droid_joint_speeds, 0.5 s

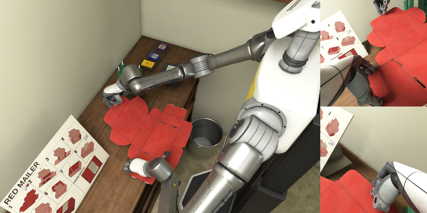R joints 46 10 -49 72 26 -59 43, 718 51 946, -8 16 -98, 96 29 -3, 0, tips 22 47 87, 19 52 135, 6 47 81, -11 43 71. L joints 18 58 -77 113 -13 -53 101, 450 247 839, 2 -11 -99, -100 -4 -2, 75, tips 11 -4 134, 25 -97 136, 6 -95 135, -11 -97 131. Torso joints 901. Base. Camera 155 700 2014, 26 -56 -79, -90 -44 2

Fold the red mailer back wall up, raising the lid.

[-0.02, 0.04, 0.02, 0.18, 0.01, -0.16, 0.04, 1.00, 0.000, 0.000, 0.000, 0.000, 0.003, 0.000, 0.000, 0.000, 0.000, 0.000, 0.000, 0.000, 0.00, 0.00, 0.00, 0.00, -0.01, 0.00, 0.00, 0.42, 0.000, -0.011, 0.000, 0.000, 0.007, 0.000, -0.001, 0.008, -0.004, 0.000, 0.000, 0.000, 0.000, 0.000, 0.000, 0.000]
